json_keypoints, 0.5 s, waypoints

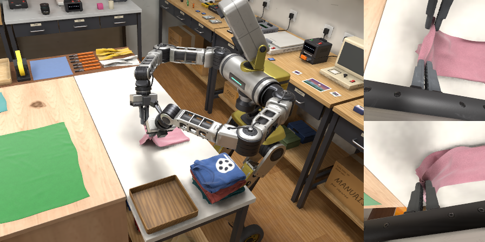R 509 -91 952, 13 38 -92, -99 1 -13, 8. L 511 4 953, 11 -58 -81, -99 1 -15, 4. Base. Camera 905 961 1767, -39 -71 -58, -89 45 5
{"right": {"points": [493.4, -136.3, 1062.0, 522.5, -90.7, 954.0, 495.2, -90.4, 950.3]}, "left": {"points": [497.7, 73.5, 1050.1, 499.1, 4.5, 951.2, 522.8, 4.1, 954.7]}, "base": [0.0, 0.0, 0.000]}

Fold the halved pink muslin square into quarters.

{"right": {"points": [517.8, -144.8, 1032.3, 538.2, -92.3, 925.6, 514.1, -92.0, 923.9]}, "left": {"points": [520.8, 65.4, 1023.6, 514.6, 2.9, 920.6, 541.0, 2.5, 922.6]}}
